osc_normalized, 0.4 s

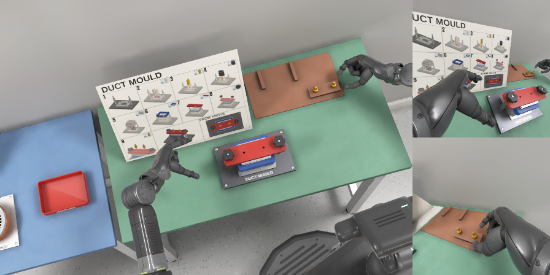R 487 -381 68, 23 69 -68, 96 -29 3, 23, tips 15 20 124, 15 73 125, 6 44 74, -10 40 66, -21 39 59. L 531 163 142, -26 -69 -67, -94 34 0, 96, tips 15 11 123, 24 -102 125, 6 -105 125, -10 -40 66, -21 -39 59. Base. Camera 27 275 1641, 33 -12 -94, -56 -82 -10

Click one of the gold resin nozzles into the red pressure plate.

[0.012, -0.079, -0.021, 0.060, -0.029, -0.016, 0.52, 0.000, 0.000, 0.000, 0.000, 0.000, 0.000, 0.000, 0.000, 0.000, 0.000, 0.000, 0.000, 0.000, 0.000, 0.000, 0.000, -0.003, 0.001, 0.000, 0.000, 0.000, -0.99, 0.000, 0.000, 0.000, 0.000, 0.000, 0.000, 0.000, 0.000, 0.000, 0.000, 0.000, 0.000, 0.000, 0.000, 0.000, 0.000, 0.000, 0.000]
